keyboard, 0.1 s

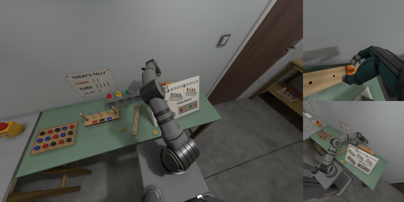R 45 573 680, 1 100 0, 52 0 86, 36, tips 13 15 105, 17 63 105, 4 64 105. Base. Camera 757, 0 80 60, 100 0 0

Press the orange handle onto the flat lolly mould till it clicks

> d17 w6 e1
